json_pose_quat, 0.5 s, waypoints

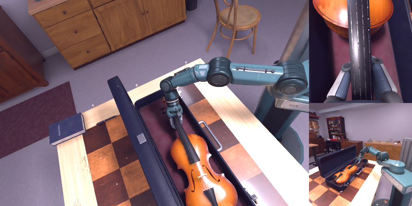R 329 -491 833, 52 27 -81, 63 -76 15, 0, tips 0 13 115, 10 -7 118, -10 -10 117. Camera 722 -297 1694, -48 -34 -81, -35 92 -18
{"arm": {"position": [0.329, -0.491, 0.833], "rotation": [0.035, -0.886, -0.343, -0.309], "gripper": 0.000, "thumb": [0.000, 0.013, 0.115], "index": [0.010, -0.007, 0.118], "middle": [-0.010, -0.010, 0.117]}}

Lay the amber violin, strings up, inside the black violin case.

{"arm": {"position": [0.326, -0.500, 0.797], "rotation": [-0.021, -0.886, -0.365, -0.284], "thumb": [0.000, 0.025, 0.105], "index": [0.010, -0.018, 0.111], "middle": [-0.010, -0.019, 0.111]}}
